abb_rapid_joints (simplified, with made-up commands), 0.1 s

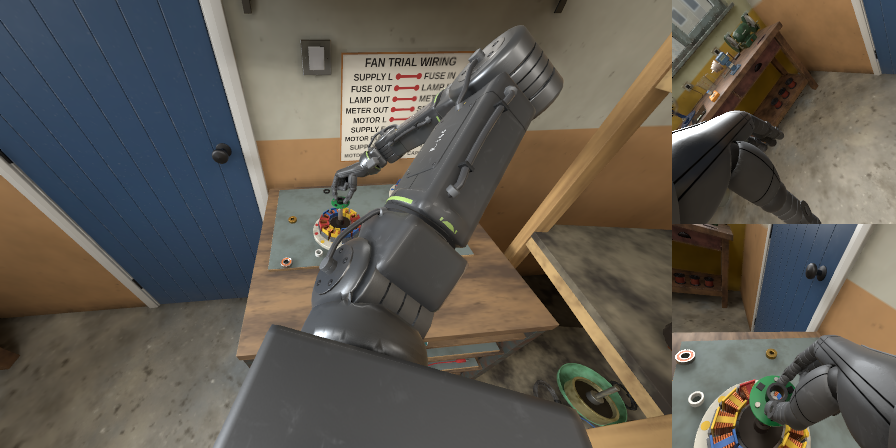R joints 39 131 -93 95 8 43 111, 200 -613 996, 13 37 -92, 94 -33 0, 10, tips 13 24 104, 13 55 105, 6 37 56, -8 35 50, -18 34 45. L joints -30 128 25 121 78 -44 66, 504 263 1066, 0 0 -100, -100 0 0, 81, tips 13 10 103, 18 -89 104, 3 -90 105, -11 -90 102, -24 -88 86. Torso joints 731. Base. Head -75 43. Camera 73 -81 1406, 19 -71 -68, -97 -26 0
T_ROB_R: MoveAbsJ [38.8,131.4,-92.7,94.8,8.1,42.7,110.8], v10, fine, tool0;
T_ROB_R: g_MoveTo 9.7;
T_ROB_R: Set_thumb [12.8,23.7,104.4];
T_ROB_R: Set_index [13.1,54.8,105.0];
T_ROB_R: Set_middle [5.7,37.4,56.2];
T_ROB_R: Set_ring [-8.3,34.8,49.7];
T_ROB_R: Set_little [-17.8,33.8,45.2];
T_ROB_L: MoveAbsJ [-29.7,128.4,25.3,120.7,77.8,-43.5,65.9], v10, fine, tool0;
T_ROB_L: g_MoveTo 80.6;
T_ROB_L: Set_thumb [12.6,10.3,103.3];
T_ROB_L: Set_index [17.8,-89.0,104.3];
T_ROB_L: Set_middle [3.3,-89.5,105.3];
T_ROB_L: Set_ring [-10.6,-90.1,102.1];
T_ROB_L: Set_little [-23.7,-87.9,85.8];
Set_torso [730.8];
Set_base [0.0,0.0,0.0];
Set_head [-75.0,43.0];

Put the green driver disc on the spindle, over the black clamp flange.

T_ROB_R: MoveAbsJ [40.0,129.7,-94.3,93.5,8.6,43.2,110.1], v80, fine, tool0;
T_ROB_R: g_MoveTo 0.0;
T_ROB_R: Set_thumb [13.4,28.9,103.3];
T_ROB_R: Set_index [13.7,50.0,103.8];
T_ROB_R: Set_middle [5.7,37.4,56.4];
T_ROB_R: Set_ring [-8.4,34.8,49.7];
T_ROB_R: Set_little [-17.4,33.8,45.3];
